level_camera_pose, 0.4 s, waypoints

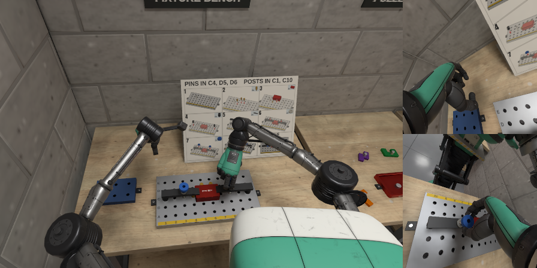R 138 783 527, -3 100 -1, -33 -2 -94, 28, tips 15 23 124, 24 66 125, 6 67 125, -10 42 56, -22 42 51. L -151 711 630, -3 100 2, 29 2 -96, 22, tips 16 -21 107, 17 -73 108, 7 -44 74, -10 -40 66, -22 -39 60. Base. Camera 888, 3 71 70, 100 -4 0
R534696382497600499467498406028t500500500i500500500m500500500r500500500l500500500 L462678407497600502529502404022t500500500i500500500m500500500r500500500l500500500 B500500500

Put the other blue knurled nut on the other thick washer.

R536696382502600499467500406014t502516496i499492498m500493497 Lm500500499
